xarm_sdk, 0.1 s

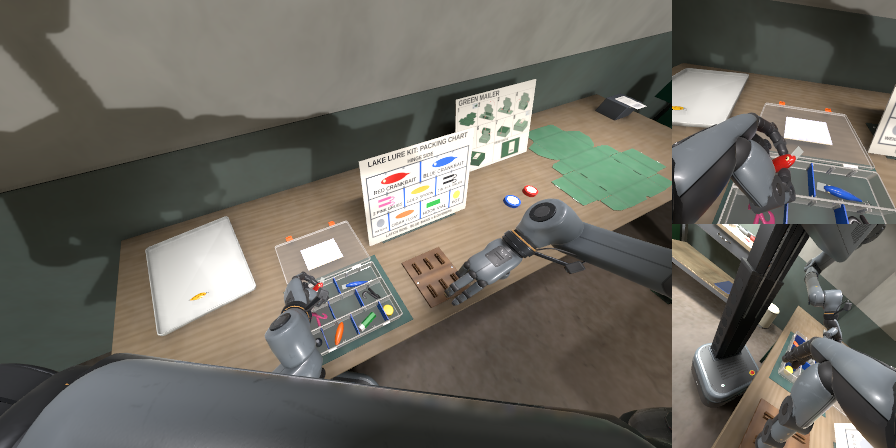R 376 -300 155, -6 5 -100, -50 86 7, 96, tips 17 -13 122, 29 105 124, 6 107 125, -13 40 66. L 360 80 92, 41 -50 -76, -61 -78 18, 7, tips 16 -29 108, 25 -60 109, 6 -44 68, -13 -41 61. Base. Head 6 54. Camera 123 7 729, 58 6 -81, 10 -99 0
right.set_servo_cartesian([376.4, -299.8, 154.7, 176.1, -1.4, -149.7])
right.set_gripper_position(850)
right.move_thumb(17.0, -13.1, 121.7)
right.move_index(28.9, 104.6, 124.0)
right.move_middle(5.6, 106.9, 124.8)
right.move_ring(-13.1, 40.1, 66.4)
left.set_servo_cartesian([359.7, 79.6, 92.1, 166.9, -38.5, -29.8])
left.set_gripper_position(60)
left.move_thumb(16.4, -28.8, 107.8)
left.move_index(25.1, -60.0, 109.4)
left.move_middle(5.6, -44.0, 68.1)
left.move_ring(-13.3, -41.1, 60.5)
base.move(0.0, 0.0, 0.0)
head.move(6.0, 54.2)

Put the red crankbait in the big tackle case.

right.move_thumb(17.3, -12.9, 121.6)
right.move_index(29.5, 106.1, 122.9)
right.move_middle(5.6, 107.1, 124.8)
right.move_ring(-13.1, 40.2, 66.4)
left.set_servo_cartesian([359.7, 78.6, 71.9, 166.9, -38.4, -29.7])
left.set_gripper_position(0)
left.move_thumb(17.1, -31.7, 106.9)
left.move_index(25.1, -56.8, 108.1)
left.move_middle(5.6, -44.1, 67.6)
left.move_ring(-13.4, -41.0, 60.6)
